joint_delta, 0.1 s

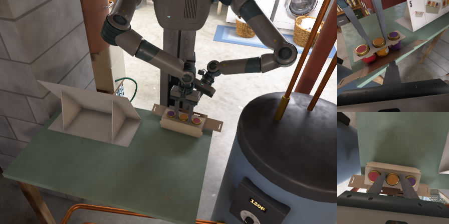R joints 87 8 -117 92 -95 63 104, 552 31 73, 0 0 -100, -31 -95 0, 53. L joints 61 40 -122 129 -13 -59 -93, 446 61 32, 55 -49 -68, -66 -75 0, 0. Torso joints 910. Base. Camera 1497 -34 951, -75 -1 -67, -4 100 3

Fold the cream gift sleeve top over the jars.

R500500499501497499502500 L530495508505536504493501 B500500500
